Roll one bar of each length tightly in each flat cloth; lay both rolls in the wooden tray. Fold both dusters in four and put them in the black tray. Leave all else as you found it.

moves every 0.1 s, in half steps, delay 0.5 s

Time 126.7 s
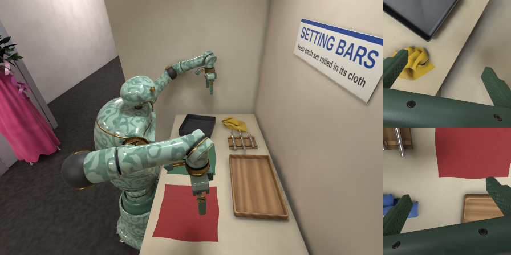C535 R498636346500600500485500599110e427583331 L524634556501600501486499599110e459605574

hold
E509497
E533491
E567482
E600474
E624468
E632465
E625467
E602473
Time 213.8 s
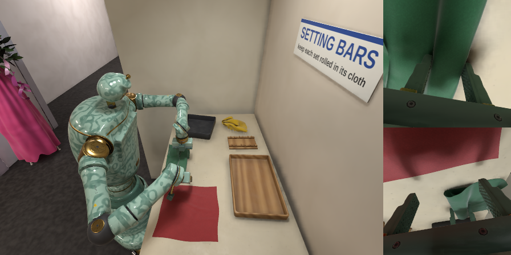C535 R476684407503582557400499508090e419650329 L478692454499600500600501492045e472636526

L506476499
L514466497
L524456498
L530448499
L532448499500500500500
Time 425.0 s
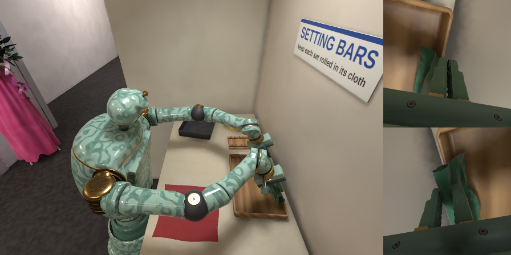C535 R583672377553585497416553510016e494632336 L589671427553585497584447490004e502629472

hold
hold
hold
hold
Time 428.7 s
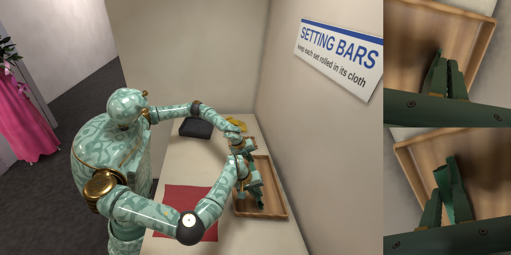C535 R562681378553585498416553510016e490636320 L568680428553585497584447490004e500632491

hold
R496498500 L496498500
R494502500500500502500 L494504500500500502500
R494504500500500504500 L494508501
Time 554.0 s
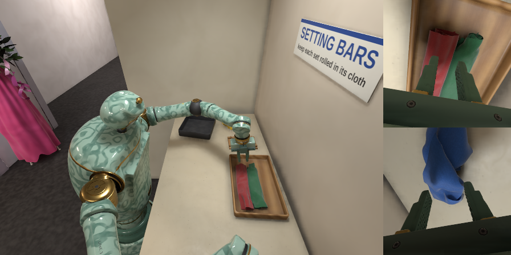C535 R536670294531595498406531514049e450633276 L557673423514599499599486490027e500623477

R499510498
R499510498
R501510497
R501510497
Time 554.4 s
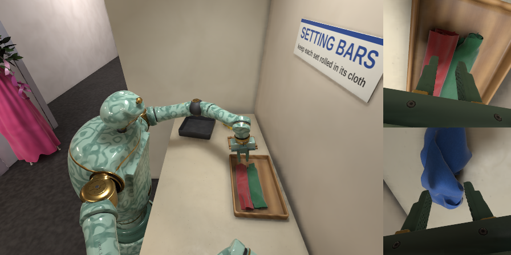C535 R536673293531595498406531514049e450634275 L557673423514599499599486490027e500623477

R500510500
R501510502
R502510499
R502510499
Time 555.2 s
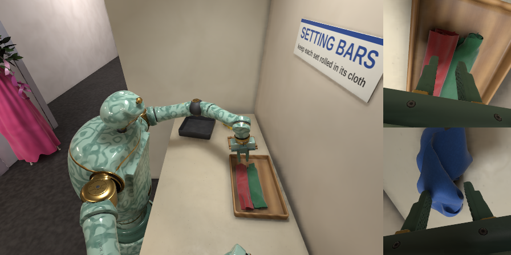C535 R536678292531595498406531514049e449636275 L557673423514599499599486490027e500623477

R502510499
R500508500
hold
hold
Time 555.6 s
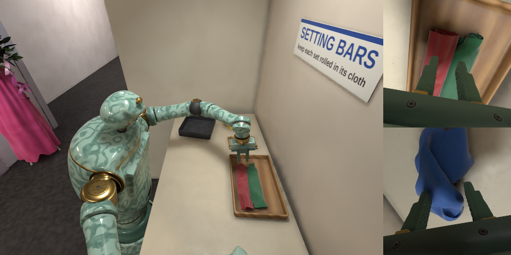C535 R537680292531595498406531514049e450637275 L557673423514599499599486490027e500623477

hold
R500498500500500500493
hold
hold
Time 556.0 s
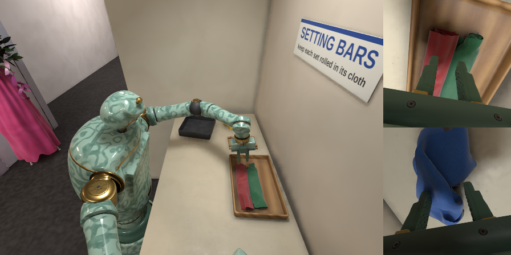C535 R538682292531595498406531514049e450637276 L557673423514599499599486490027e500623477

hold
R498498501499500498493
hold
R498500501500500500493
hold
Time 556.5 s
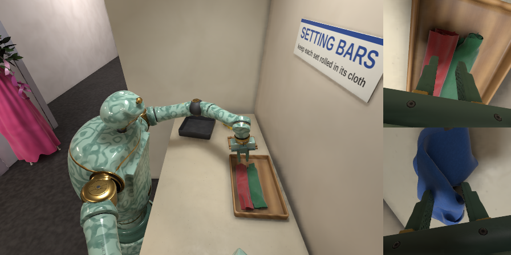C535 R538682292531595498406531514042e450637276 L557673423514599499599486490027e500623477

hold
hold
R498498501500500500493
hold
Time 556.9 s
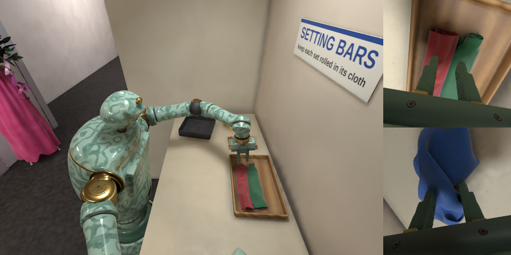C535 R538682292532595498406531514028e450637276 L557673423514599499599486490027e500623477

R500498500500500500497
hold
hold
R498498501
R498498501500500500493
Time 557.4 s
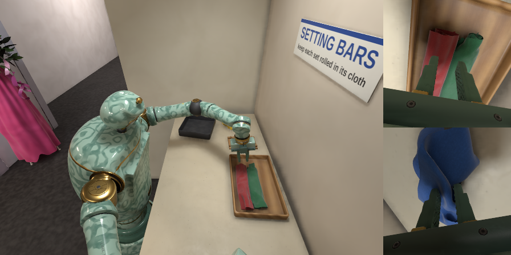C535 R538682292531595498406531514021e450637276 L557673423514599499599486490027e500623477

hold
R498498501500500500497
hold
R500498500500500500504
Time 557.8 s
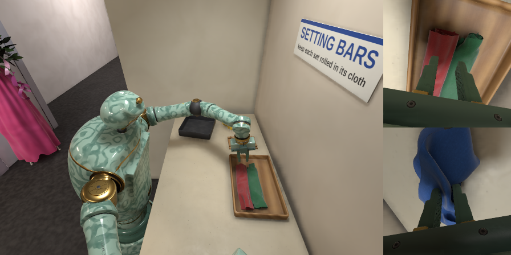C535 R538682292531595498406531514018e450637276 L557673423514599499599486490027e500623477

hold
R498500501500500500496
R498500501
hold
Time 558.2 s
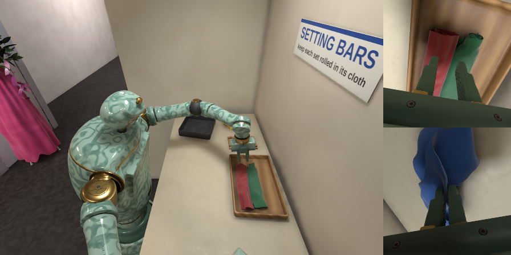C535 R538682292531595498406531514006e450637276 L557673423514599499599486490027e500623477

R500498500500500500497
hold
R498498501
hold
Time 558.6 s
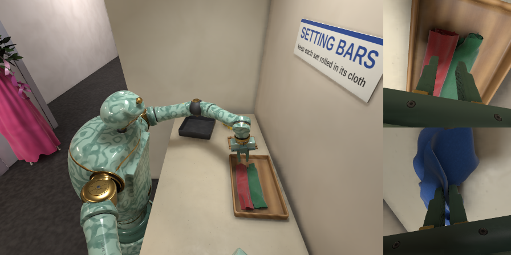C535 R538682292531595498406531514003e450637276 L557673423514599499599486490027e500623477

hold
hold
hold
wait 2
R501478502499500496500 L492486509501512491500
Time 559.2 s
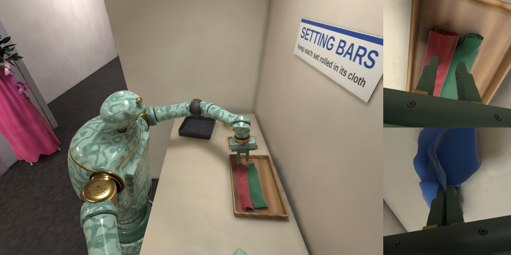C535 R538682292531595498406531514002e450637276 L557673423514599499599486490027e500623477

R501456504499500492500 L487472517502522480503
R499444504499500490500 L480464523501528477500
R497446505499500492500 L480466521501528479500
R501446504499500492500 L482470521501528479500
R501448504499500492500 L483470520501528479500
R501446504499500492500 L484472522503530478500
R499446504499500492500e495480497 L485476520503528478500
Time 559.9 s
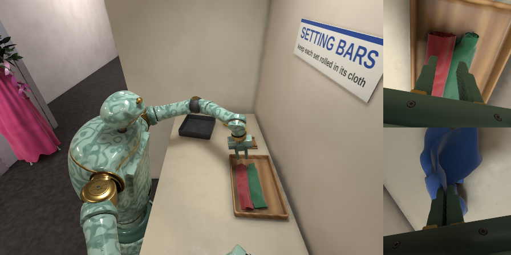C535 R538677292534594498407534514002e450636275 L555669425522597498595478480030e499622482

R501446504499500492500 L490484514506528479500
R499448504501500491500 L494488508508528480500
R500448506501498489500 L496490508510528478500
R501446508500498487500 L494490508510526478503
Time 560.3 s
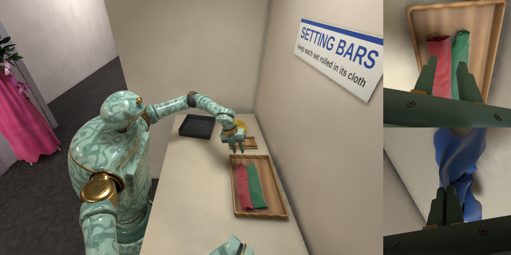C535 R538664293540591497410540514002e448633275 L551662430539592493582462458030e494619497

R502444512499496485500 L495490510510526478500
R500446513499496484500 L496490508510526478500
R500446513499494484500 L496490508510528478500
R500448513501494483500 L494490508510528480504
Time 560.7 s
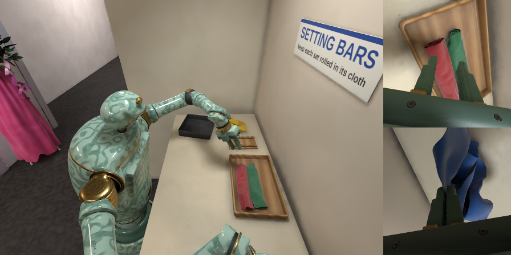C535 R538653294546589498412546513002e447629274 L549659433550586488565453440030e491619504

R501448515501494483500 L494492508510528478500
R501446515501494483500 L494492506510526478500
R499446517501494483500 L494490506510526478500
R499446515499494484500 L494490508510526478500
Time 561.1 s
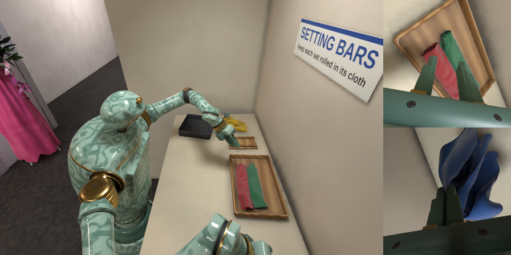C535 R539643296555584499417555511002e446628274 L548658434560579484547450427030e488619509

R501446516499494484500 L492492509510528478500
R502446518501494483500 L492492507510528478503
R501450523501494483500 L492492507510528478500
R500452525501492483500 L492490507510526478500
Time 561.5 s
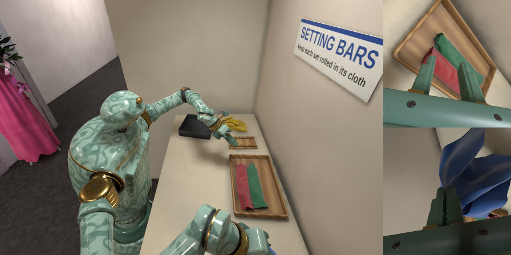C535 R539632299564577502424564508002e445626273 L547656435568570477523450416034e484621515

R501454529501492485500 L492490507508526479500
R500456534502492487500 L492492507508528479500e469502527
R502458539501490489500 L492492507510528478500e470502524
R501462542501490491500 L492490507510528478500
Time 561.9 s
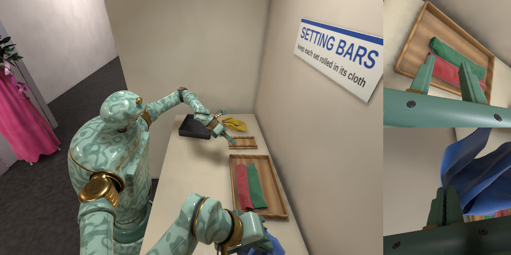C535 R539621303573568505431573505002e445625273 L546654437573561468498455411037e479623521

R502464539501490491500 L490492508510526480500
R503464541503490491500 L490492508510526478500
R501464542503490491500 L489490506510528478500
R502464544501490489500 L490492508510528478503
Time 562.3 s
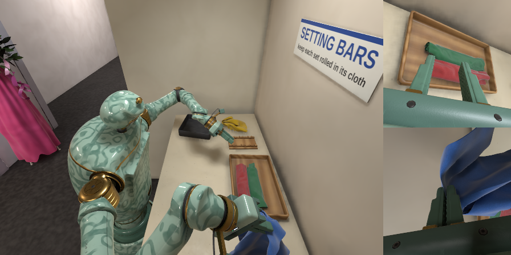C535 R539612310579561510439579502002e446623274 L544653438574551457473464411037e473625526

R502464544501492489500 L490492508510528478500
R502464544503492491500 L489492506510528478500
R501464542503490491500 L489492506508528480500
R502466537501490491500e516486511 L489492506508526480500
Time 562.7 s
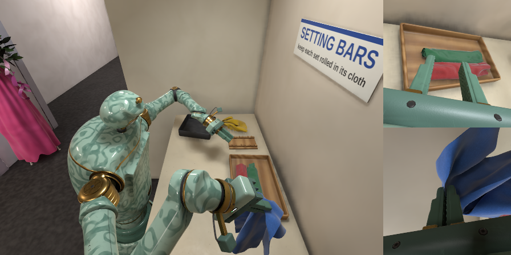C535 R540605318582555517444583499002e450621276 L542651440572544446451477416037e467626531

R501478523500494494500e506486506
Re501492502 L496498501503506495500
hold
hold
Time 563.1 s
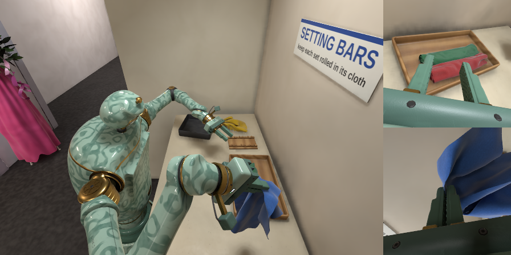C535 R540597327584550523450586496002e454619278 L540649441566537435433492427040e462627535

hold
B498500500
B489500500
B475500500
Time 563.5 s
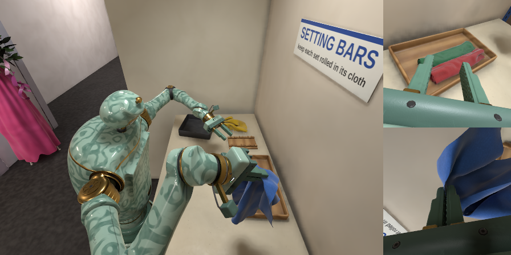C535 R540594332585547526453588495002e456617280 L539649442563535430426500433040e459626536

B460500500
B449500500
B444500500
B444500500
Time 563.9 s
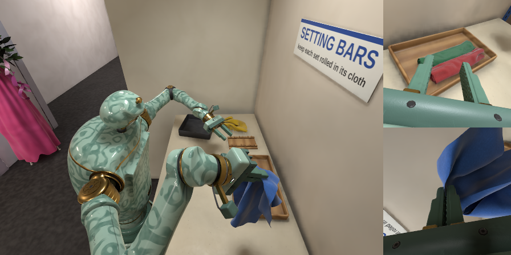C535 R540594331584547526453588495002e454617280 L538649442562535430426500433040e457626536

B448500500
L500498500 B459500500
B472500501
hold
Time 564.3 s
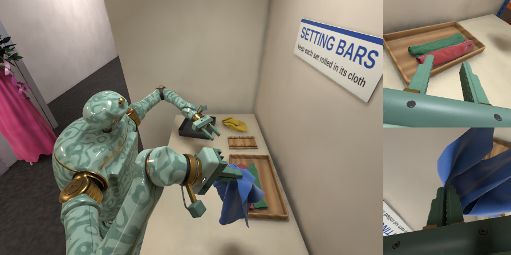C535 R522594333585547526453588495002e440617281 L521649443563535430426500433040e444626537

hold
hold
hold
hold
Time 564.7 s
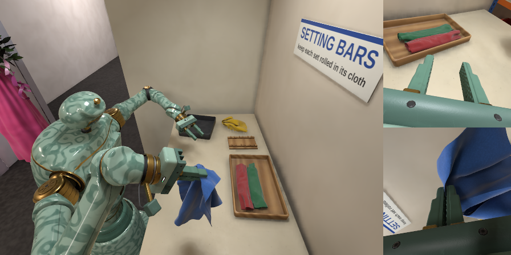C535 R501593334585546526453588495002e419617282 L500648444563535430426500433040e423626538

hold
hold
hold
hold
